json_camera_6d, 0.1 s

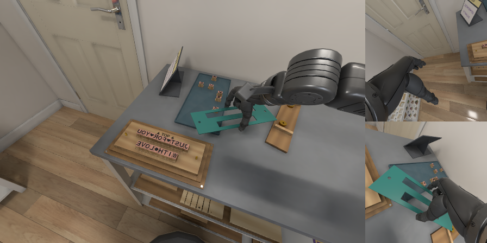R 162 -17 448, -5 66 75, -25 -74 63, 54, tips 15 1 125, 15 94 126, 7 45 62, -10 42 56, -22 42 51. L -387 -14 157, -5 66 75, 20 74 -64, 96, tips 15 12 123, 21 -106 124, 4 -106 125, -13 -107 122, -28 -104 102. Base. Head -12 35. Camera 405, 5 -66 -75
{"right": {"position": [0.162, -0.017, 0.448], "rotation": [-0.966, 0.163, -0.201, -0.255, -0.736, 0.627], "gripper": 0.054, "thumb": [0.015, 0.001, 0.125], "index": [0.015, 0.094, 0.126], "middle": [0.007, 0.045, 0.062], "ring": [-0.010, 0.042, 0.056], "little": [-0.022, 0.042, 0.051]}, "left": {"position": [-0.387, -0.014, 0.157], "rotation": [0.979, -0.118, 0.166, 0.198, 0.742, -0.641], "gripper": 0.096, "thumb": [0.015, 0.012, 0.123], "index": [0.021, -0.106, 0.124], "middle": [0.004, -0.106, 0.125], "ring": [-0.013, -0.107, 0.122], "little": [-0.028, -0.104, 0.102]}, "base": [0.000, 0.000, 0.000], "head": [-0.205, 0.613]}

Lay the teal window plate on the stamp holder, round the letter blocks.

{"right": {"position": [0.109, -0.006, 0.434], "rotation": [-0.990, 0.060, -0.124, -0.127, -0.751, 0.648], "gripper": 0.039, "thumb": [0.016, 0.021, 0.125], "index": [0.016, 0.074, 0.127], "middle": [0.007, 0.044, 0.063], "ring": [-0.010, 0.042, 0.057], "little": [-0.022, 0.042, 0.051]}, "left": {"position": [-0.387, -0.013, 0.158], "rotation": [0.979, -0.119, 0.165, 0.198, 0.741, -0.641], "gripper": 0.096, "thumb": [0.015, 0.012, 0.123], "index": [0.021, -0.106, 0.124], "middle": [0.004, -0.106, 0.125], "ring": [-0.013, -0.107, 0.122], "little": [-0.028, -0.104, 0.102]}, "base": [0.000, 0.000, 0.000], "head": [-0.202, 0.611]}
